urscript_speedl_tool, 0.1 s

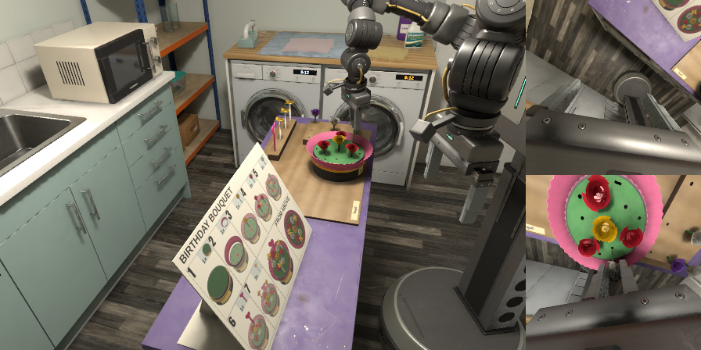R 277 569 1102, 10 99 2, -24 0 97, 23. L 293 391 501, 0 100 0, -11 0 99, 110. Camera 739, -2 57 82, 100 4 0

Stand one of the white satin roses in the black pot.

speedl(in_tool([0.001, 0.006, 0.050, 0.00, 0.00, 0.00]), a=5) # right
rq_move(209) # right
speedl(in_tool([0.000, 0.000, 0.000, 0.00, 0.00, 0.00]), a=5) # left
rq_move(0) # left
